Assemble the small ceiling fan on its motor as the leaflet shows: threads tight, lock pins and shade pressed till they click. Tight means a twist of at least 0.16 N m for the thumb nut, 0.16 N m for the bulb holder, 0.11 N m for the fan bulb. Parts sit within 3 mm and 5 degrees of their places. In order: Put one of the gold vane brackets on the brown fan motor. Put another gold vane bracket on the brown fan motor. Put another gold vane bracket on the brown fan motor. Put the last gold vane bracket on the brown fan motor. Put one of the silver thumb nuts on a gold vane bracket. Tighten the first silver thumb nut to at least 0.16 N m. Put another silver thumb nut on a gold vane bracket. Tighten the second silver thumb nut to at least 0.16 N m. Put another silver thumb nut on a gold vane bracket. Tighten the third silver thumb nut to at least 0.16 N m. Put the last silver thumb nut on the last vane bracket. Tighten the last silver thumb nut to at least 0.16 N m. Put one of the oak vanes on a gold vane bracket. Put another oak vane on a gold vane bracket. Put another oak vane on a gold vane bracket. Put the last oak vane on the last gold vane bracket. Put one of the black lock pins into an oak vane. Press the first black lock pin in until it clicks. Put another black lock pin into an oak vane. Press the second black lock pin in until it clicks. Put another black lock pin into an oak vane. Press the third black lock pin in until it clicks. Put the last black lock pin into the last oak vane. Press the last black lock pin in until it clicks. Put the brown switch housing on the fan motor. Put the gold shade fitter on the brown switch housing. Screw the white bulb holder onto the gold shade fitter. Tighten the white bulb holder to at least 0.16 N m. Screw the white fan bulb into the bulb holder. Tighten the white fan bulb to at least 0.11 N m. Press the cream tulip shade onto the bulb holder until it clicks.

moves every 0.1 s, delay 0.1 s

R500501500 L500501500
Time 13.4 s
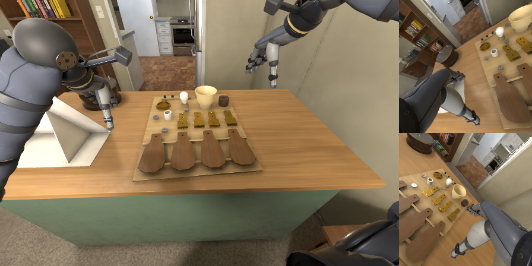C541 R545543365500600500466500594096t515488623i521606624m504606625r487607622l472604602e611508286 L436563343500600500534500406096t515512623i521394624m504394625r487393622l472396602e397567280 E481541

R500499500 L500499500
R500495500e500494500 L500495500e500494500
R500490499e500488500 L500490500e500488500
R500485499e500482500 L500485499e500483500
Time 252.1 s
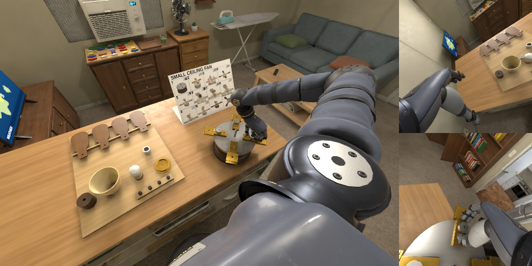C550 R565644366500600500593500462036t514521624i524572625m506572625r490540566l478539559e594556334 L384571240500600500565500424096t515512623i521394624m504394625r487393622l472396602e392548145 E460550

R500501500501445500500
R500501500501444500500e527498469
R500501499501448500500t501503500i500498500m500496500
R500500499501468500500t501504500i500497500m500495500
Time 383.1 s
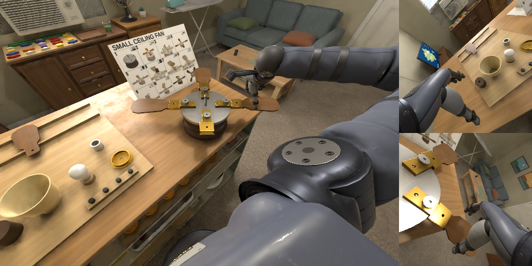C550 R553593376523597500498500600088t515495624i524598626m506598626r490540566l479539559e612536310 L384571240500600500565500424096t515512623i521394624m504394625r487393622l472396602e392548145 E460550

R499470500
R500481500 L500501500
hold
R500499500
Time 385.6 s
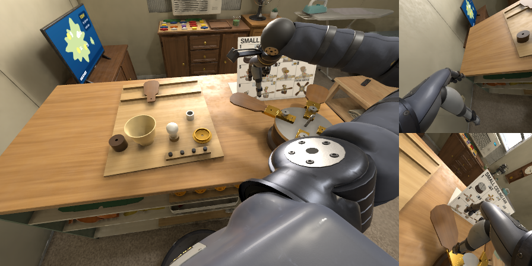C550 R552582376523597500498500600088t515495624i524598626m506598626r490540566l479539559e615537307 L384570240500600500565500424096t515512623i521394624m504394625r487393622l472396602e390548148 E460550

B500500585
B500500584
B500500583
B500500582
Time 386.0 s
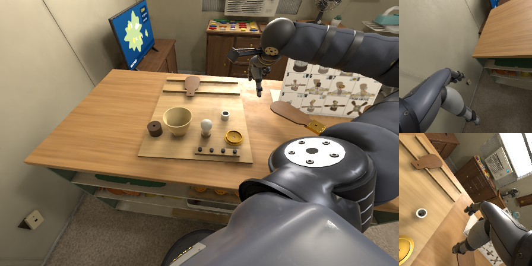C550 R552582376523597500498500600088t515495624i524598626m506598626r490540566l479539559e615537307 L384570240500600500565500424096t515512623i521394624m504394625r487393622l472396602e390548148 E460550

B500500580
B500500578
B500500574
B500500570
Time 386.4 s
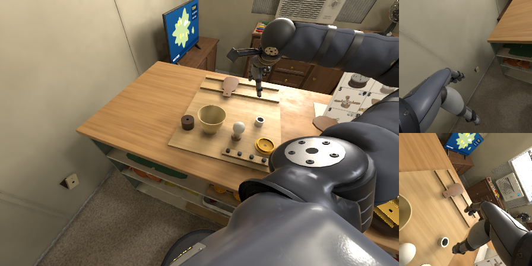C550 R552582376523597500498500600088t515495624i524598626m506598626r490540566l479539559e614537307 L384570240500600500565500424096t515512623i521394624m504394625r487393622l472396602e390548147 E460550

R501501500 B500500565
B500500561
B500500556
B500500551
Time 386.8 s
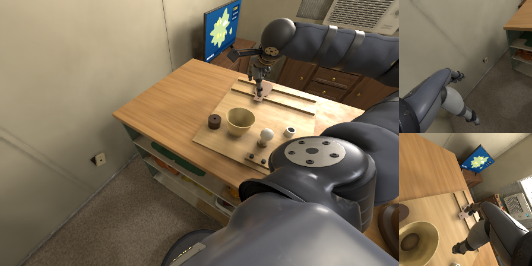C550 R552582376523597500498500600088t515495624i524598626m506598626r490540566l479539559e614537308 L384570240500600500565500424096t515512623i521394624m504394625r487393622l472396602e391548147 E460550

L500501501 B500500544
R501501500 B500500538
B500500532
B500500525
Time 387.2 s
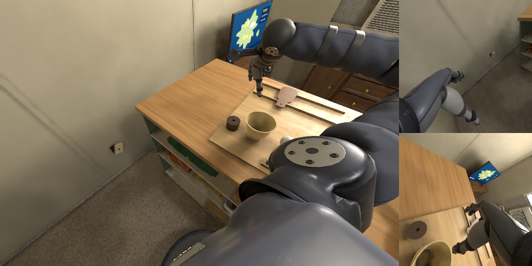C550 R552582376523597500498500600088t515495624i524598626m506598626r490540566l479539559e613537309 L384570240500600500565500424096t515512623i521394624m504394625r487393622l472396602e391548146 E460550

R501501499 B500500518
R502501499 L501501501 B500500511
hold
hold
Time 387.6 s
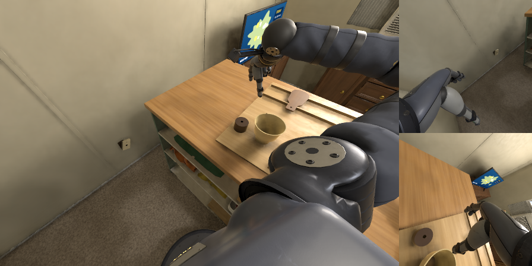C550 R553582376523597500498500600088t515495624i524598626m506598626r490540566l479539559e612537309 L384570240500600500565500424096t515512623i521394624m504394625r487393622l472396602e392548145 E460550

hold
R510500508500497500500 B500500500
R522500515500493500500
R535507516500489501500
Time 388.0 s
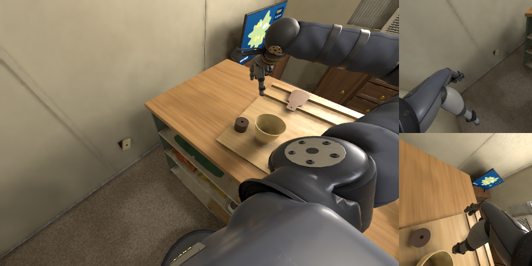C550 R556581378523597501495500600088t515495624i524598626m506598626r490540566l479539559e613536308 L384570240500600500565500424096t515512623i521394624m504394625r487393622l472396602e392548145 E460550

R543516515500485501500
R548521516500483501500
R549524518500483501500
R549525520500483501500e506508487
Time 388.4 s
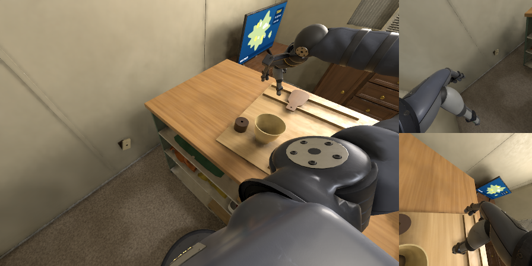C550 R574588386521598505473501596088t515495624i524598626m506598626r490540566l479539559e616531296 L384570240500600500565500424096t515512623i521394624m504394625r487393622l472396602e392548145 E460550

R548526520500483501500
R548526521500483501500
R548526520500484501500
R547527520500484501500
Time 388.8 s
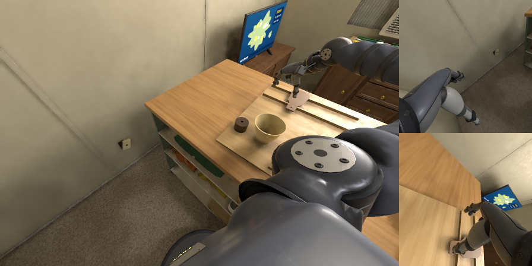C550 R595599395517598509450501587088t515495624i524598626m506598626r490540566l479539559e618536294 L384570240500600500565500424096t515512623i521394624m504394625r487393622l472396602e392548145 E460550

R546528520500483500500
R544528519500484500500
R541528518500486500500
R532526514500489500500
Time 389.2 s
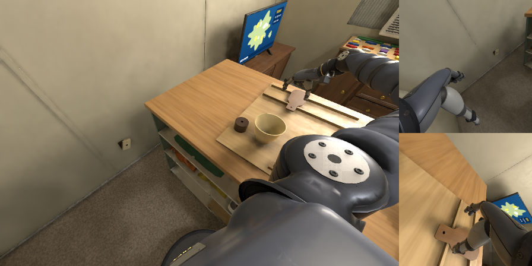C550 R614611403513598512432500573088t515495624i524598626m506598626r490540566l479539559e616549303 L384570240500600500565500424096t515512623i521394624m504394625r487393622l472396602e392548145 E460550

R523523510501492499500
R513514505501496499500
R505505502
R502501500500500499500
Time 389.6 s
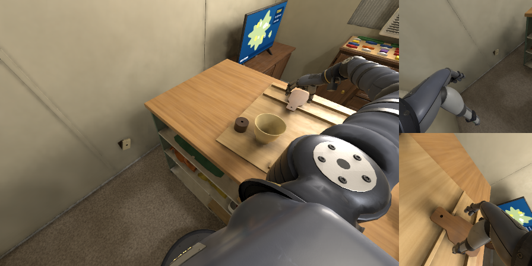C550 R623618407512598514425500566088t515495624i524598626m506598626r490540566l479539559e610554315 L384570240500600500565500424096t515512623i521394624m504394625r487393622l472396602e392548145 E460550

hold
hold
hold
hold
R500507499
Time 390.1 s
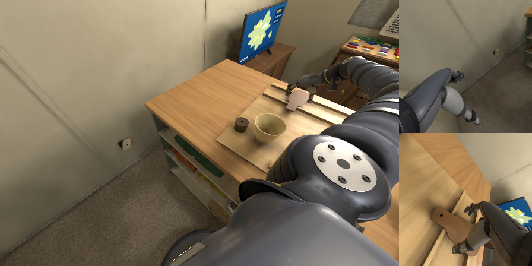C550 R623618407512598514425500566088t515495624i524598626m506598626r490540566l479539559e610554316 L384570240500600500565500424096t515512623i521394624m504394625r487393622l472396602e392548145 E460550

R499514500
R499516501
R499514501
R500509500
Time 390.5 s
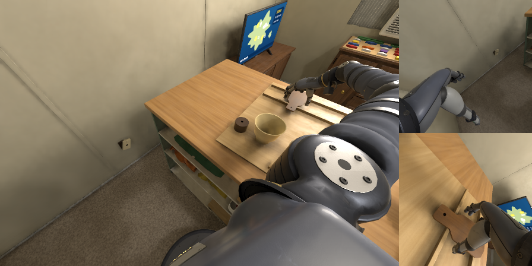C550 R622623407512598514424500566088t515495624i524598626m506598626r490540566l479539559e609555317 L384570240500600500565500424096t515512623i521394624m504394625r487393622l472396602e392548145 E460550

hold
R500501499500499500500
Rt500504500i500497500m500497500
Rt500505500i500496500m500496500
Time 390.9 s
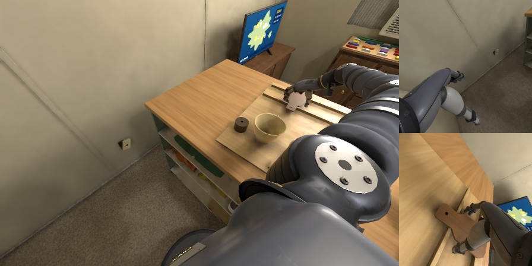C550 R623625407512598514424500565088t515495624i524598626m506598626r490540566l479539559e609555318 L384570240500600500565500424096t515512623i521394624m504394625r487393622l472396602e392548145 E460550

Ri500496500
Rt500504500i500496500m500496500
Rt500504500i500496500m500496500
Rt500505500i500496500m500496500
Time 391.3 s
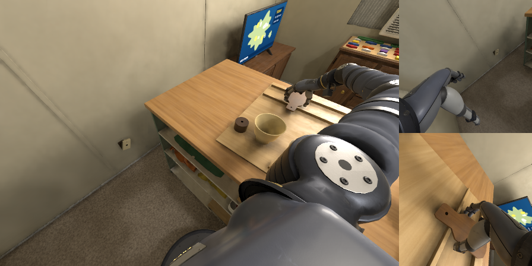C550 R622625407512598514424500565077t515501625i524592626m506593626r490540566l479539559e609555318 L384570240500600500565500424096t515512623i521394624m504394625r487393622l472396602e392548145 E460550

Rt500504500i500496500m500496500
Rt500499500i500496500m500500499
Rt500501500i500501500
Rt500513500i499497500m500495499r500500499l500500499
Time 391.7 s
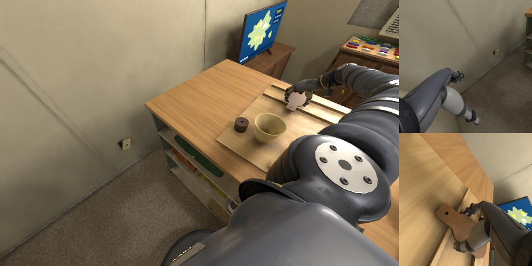C550 R622625407512598514424500565073t515502624i524589626m506591625r490540566l479539559e609555318 L384570240500600500565500424096t515512623i521394624m504394625r487393622l472396602e392548145 E460550

Rt501526498i499491500m500489499r500500497l500500497
Rt501532497i499484500m500484499l501500497
Rr500500497
Rt501531496i499482499m500482498r500500497l501501498
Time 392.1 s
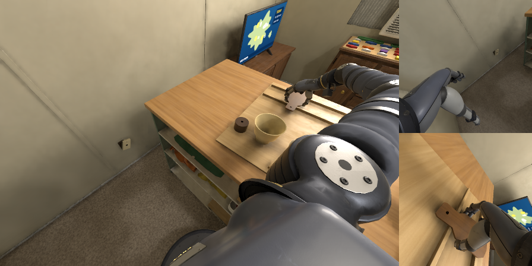C550 R622625407512598514424500565069t516506625i524589626m506590625r490540563l479539557e609555318 L384570240500600500565500424096t515512623i521394624m504394625r487393622l472396602e392548145 E460550

Ri499483499l501501498
Rr500500497l500500498
Rr500500497l500500498
R500499500
R500491500t502532495i499484499r500501497l500501498
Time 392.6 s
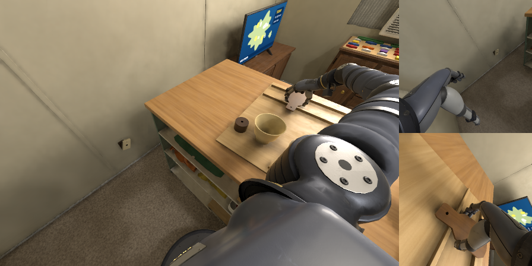C550 R622624407512598514424500565068t515506625i524588626m506590625r490540559l479540553e609555318 L384570240500600500565500424096t515512623i521394624m504394625r487393622l472396602e392548145 E460550

R500483500
R501479500
R501480499r500501499l500501499
R500488500
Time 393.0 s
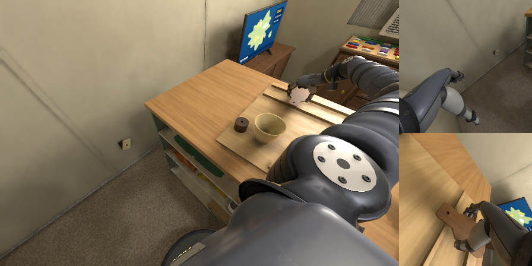C550 R623617407512598514424500565068t515506624i524588626m506590625r490541557l478541552e610554316 L384570240500600500565500424096t515512623i521394624m504394625r487393622l472396602e392548145 E460550

hold
Rr499501499
hold
hold
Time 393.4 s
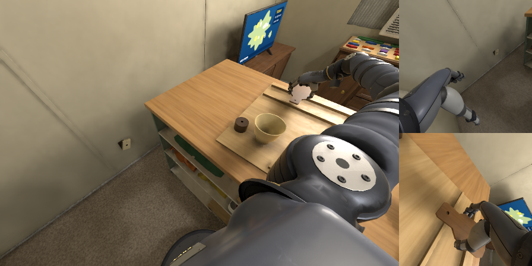C550 R623615407512598514424500565068t515506624i524588626m506590625r490542556l478542551e610554315 L384570240500600500565500424096t515512623i521394624m504394625r487393622l472396602e392548145 E460550

hold
hold
R499501500
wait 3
R500500500 L500500500
R500496500e501497499 L500497500e500495500
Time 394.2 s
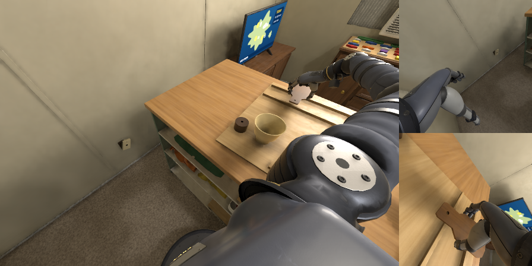C550 R622615407512598514424500565068t515506624i524588626m506590625r490542556l478542551e610554315 L384570240500600500565500424096t515512623i521394624m504394625r487393622l472396602e392548145 E460550

R500491500e501491499 L500492500e500490500
R500486499e500485499 L500487499e500485500
R500482499e500482499 L500482499e500482500
R500478500e501479499 L500478500e499480502
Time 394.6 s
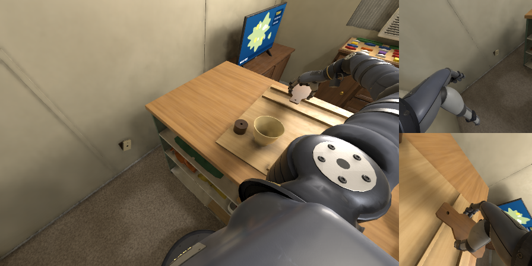C550 R622614407512598514424500565068t515506624i524588626m506590625r490542556l478542551e611555315 L384570240500600500565500424096t515512623i521394624m504394625r487393622l472396602e392549145 E460550

R500476500e501479499 L500476500e497481503
R500479500e501480499 L500479500e498482502
R499481500e500480499 L499481500e499482501
R499482500e500481500 L500483499e500481500
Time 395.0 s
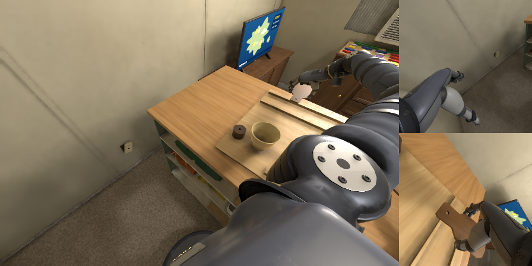C550 R622613407512598514424500565068t515506624i524588626m506590625r490542556l478542551e611555314 L384569240500600500565500424096t515512623i521394624m504394625r487393622l472396602e391549146 E460550

R500482500e500481500 L500482499e500481500
R500482500e500481500 L500482500e500481500
R500482500e500480500 L500482500e500481500
R500483500e500481500 L500483500e500481500
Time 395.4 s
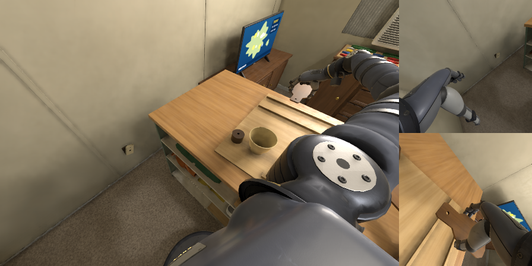C550 R622613407512598514424500565068t515506624i524588626m506590625r490542556l478542551e611555315 L384568240500600500565500424096t515512623i521394624m504394625r487393622l472396602e391549146 E460550

R500483500e500481500 L500483500e500481500
R500482500e500481499 L499483500e500481500
R500482500e500481499 L499483500e500482500
R500482500e501482499 L500483499e500483500
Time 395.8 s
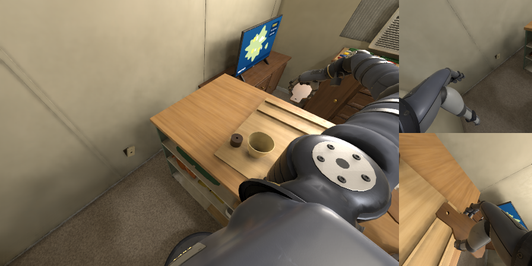C550 R622613407512598514424500565068t515506624i524588626m506590625r490542556l478542551e611554315 L384569240500600500565500424096t515512623i521394624m504394625r487393622l472396602e391549146 E460550

R500484500e500483499 L500485499e500483500
R500485499e500483499 L500484500e500483500
R500484500e500482499 L500483500e500483500
R500483500e500483499 L500484500e499484501
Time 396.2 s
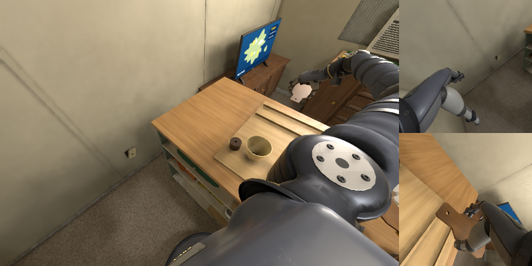C550 R622613407512598514424500565068t515506624i524588626m506590625r490542556l478542551e611554315 L384568240500600500565500424096t515512623i521394624m504394625r487393622l472396602e391549146 E460550

R500484500e500484500 L500485499e499484500
R500485500e500483500 L500485500e500483500
R500484500e500482500 L500485500e500482500
R500482500e500482499 L500483500e500483500
